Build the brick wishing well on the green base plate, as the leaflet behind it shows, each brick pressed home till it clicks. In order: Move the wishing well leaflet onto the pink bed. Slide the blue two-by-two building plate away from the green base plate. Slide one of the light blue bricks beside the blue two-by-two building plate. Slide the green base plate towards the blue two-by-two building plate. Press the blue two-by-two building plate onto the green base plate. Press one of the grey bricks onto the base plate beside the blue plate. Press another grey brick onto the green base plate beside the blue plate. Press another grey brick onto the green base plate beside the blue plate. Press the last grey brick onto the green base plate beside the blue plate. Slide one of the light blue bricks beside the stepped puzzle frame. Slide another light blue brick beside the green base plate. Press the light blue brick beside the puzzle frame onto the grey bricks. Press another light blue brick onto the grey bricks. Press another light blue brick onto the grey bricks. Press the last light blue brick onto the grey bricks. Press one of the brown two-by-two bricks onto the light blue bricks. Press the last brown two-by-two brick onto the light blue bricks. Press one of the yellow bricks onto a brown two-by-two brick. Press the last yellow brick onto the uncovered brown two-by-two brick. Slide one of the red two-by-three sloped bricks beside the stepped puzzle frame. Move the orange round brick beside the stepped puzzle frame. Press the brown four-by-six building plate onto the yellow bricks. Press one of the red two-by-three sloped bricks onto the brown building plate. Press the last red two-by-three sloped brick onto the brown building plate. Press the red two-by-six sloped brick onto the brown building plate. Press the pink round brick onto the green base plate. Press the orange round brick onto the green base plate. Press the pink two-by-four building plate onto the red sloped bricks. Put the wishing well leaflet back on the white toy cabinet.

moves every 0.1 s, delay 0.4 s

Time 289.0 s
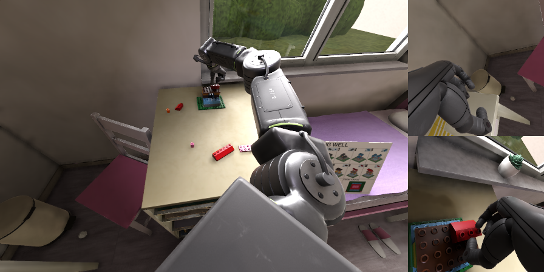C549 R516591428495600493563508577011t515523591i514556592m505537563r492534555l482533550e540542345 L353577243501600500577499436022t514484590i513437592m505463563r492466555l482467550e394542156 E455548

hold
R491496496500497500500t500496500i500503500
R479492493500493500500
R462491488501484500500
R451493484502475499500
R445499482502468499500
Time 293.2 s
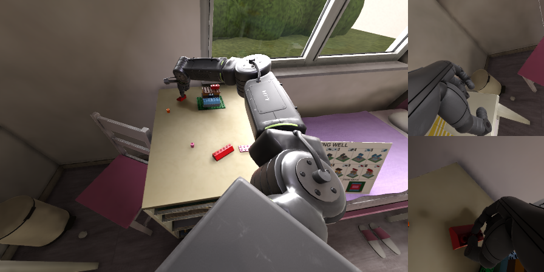C549 R472599416500600500482500598001t515527591i517544593m506537556r492534551l482533546e536545346 L353577243501600500577499436022t514484590i513437592m505463563r492466555l482467550e394542156 E455548

R549484518500535499500
R552492519500533499500
R547500516501526499500
R537505512501518499500r500501499l500501500
R523505507501510499500
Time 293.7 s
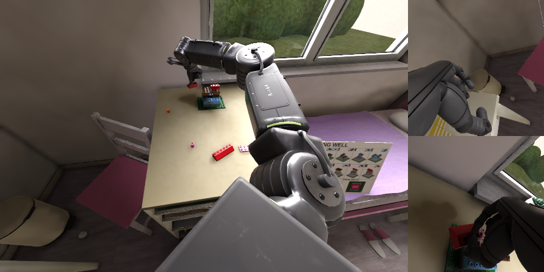C549 R488586422500600499534501594001t515527591i517544593m506537553r492535549l482533544e534538345 L353577243501600500577499436022t514484590i513437592m505463563r492466555l482467550e394542156 E455548

R511502503500505500500
R503500500
hold
hold
R501501499502502499500
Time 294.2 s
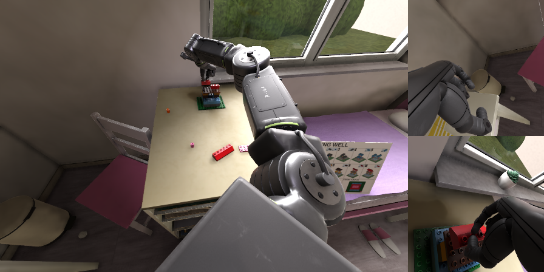C549 R504586428500600500561500579001t515527591i517544593m506538553r492536548l482535543e533540345 L353577243501600500577499436022t514484590i513437592m505463563r492466555l482467550e394542155 E455548

R500504500504504499500
R500509500
R500513499
R501512499
R502509499e498502500
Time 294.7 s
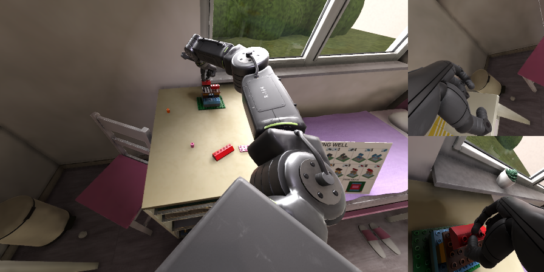C549 R505586428501600501563499578001t515527591i517544593m506538553r492536547l482535543e532540345 L353577243501600500577499436022t514484590i513437592m505463563r492466555l482467550e394542156 E455548

R502505499e497500500
hold
hold
hold
R502500499
